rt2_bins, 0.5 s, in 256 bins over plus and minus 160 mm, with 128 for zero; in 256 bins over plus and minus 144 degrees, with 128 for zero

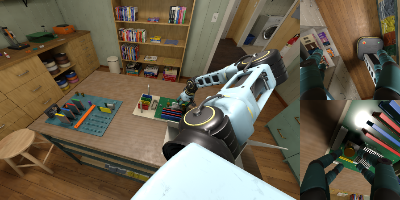R 230 -666 75, 17 -14 -98, 64 77 0, 30, tips 19 -23 131, 19 23 131, -19 22 131, -19 -23 131. L 300 357 231, 0 0 -100, 0 -100 0, 112, tips 19 66 131, 19 -66 131, -19 -66 131, -19 66 131. Base. Head -55 44. Camera 98 -68 660, 41 -59 -70, -82 -57 0

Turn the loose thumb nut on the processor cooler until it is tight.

0 127 142 128 128 128 182 187 128 128 128 128 128 128 128 128 128 128 128 128 128 128 128 128 128 128 0 128 128 128 128 128 128 128 128 128 128 128 128 128 128 128 128 128
